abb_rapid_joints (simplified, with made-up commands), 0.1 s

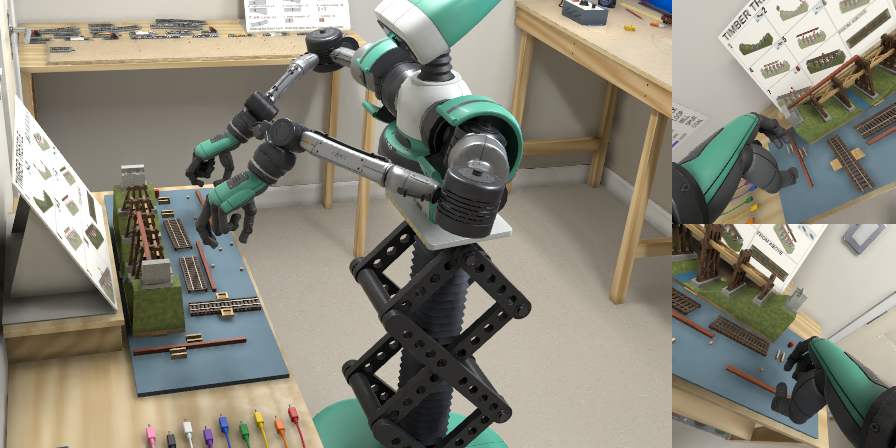R joints 82 80 -91 132 40 -58 70, 460 -244 77, 11 5 -99, 99 -4 11, 10, tips 18 29 106, 18 64 108, 7 44 74, -10 40 66, -21 39 59. L joints 110 68 -95 118 70 -71 54, 504 231 203, 0 -1 -100, -100 0 0, 38, tips 15 -20 124, 24 -73 125, 6 -73 125, -10 -40 66, -21 -39 59. Torso joints 273. Base. Camera 777 1657 981, -28 -84 -46, -96 29 6
T_ROB_R: MoveAbsJ [82.4,79.8,-91.0,131.7,39.7,-57.9,70.3], v10, fine, tool0;
T_ROB_R: g_MoveTo 9.7;
T_ROB_R: Set_thumb [17.5,29.4,106.4];
T_ROB_R: Set_index [17.7,64.4,107.8];
T_ROB_R: Set_middle [6.6,43.7,73.7];
T_ROB_R: Set_ring [-9.8,39.9,66.0];
T_ROB_R: Set_little [-20.9,39.4,59.4];
T_ROB_L: MoveAbsJ [110.4,68.0,-95.4,118.3,70.0,-71.4,54.1], v10, fine, tool0;
T_ROB_L: g_MoveTo 38.2;
T_ROB_L: Set_thumb [14.7,-20.2,124.0];
T_ROB_L: Set_index [23.9,-73.4,125.1];
T_ROB_L: Set_middle [6.2,-73.4,124.9];
T_ROB_L: Set_ring [-9.7,-40.0,66.1];
T_ROB_L: Set_little [-21.4,-38.8,59.4];
Set_torso [272.7];
Set_base [0.0,0.0,0.0];

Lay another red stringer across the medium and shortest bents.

T_ROB_R: MoveAbsJ [79.0,80.4,-92.6,128.6,35.7,-53.1,71.0], v300, fine, tool0;
T_ROB_R: g_MoveTo 9.9;
T_ROB_R: Set_thumb [17.6,29.2,106.4];
T_ROB_R: Set_index [17.3,64.1,107.7];
T_ROB_R: Set_middle [6.6,43.7,73.8];
T_ROB_R: Set_ring [-9.9,39.8,65.9];
T_ROB_R: Set_little [-20.6,39.4,59.5];
T_ROB_L: MoveAbsJ [110.4,68.0,-95.4,118.3,69.9,-71.4,54.1], v10, fine, tool0;
T_ROB_L: g_MoveTo 38.4;
T_ROB_L: Set_thumb [14.8,-20.6,124.0];
T_ROB_L: Set_index [23.9,-73.5,125.1];
T_ROB_L: Set_ring [-9.8,-39.9,66.1];
T_ROB_L: Set_little [-20.7,-39.1,59.9];
Set_base [0.1,-0.1,0.0];
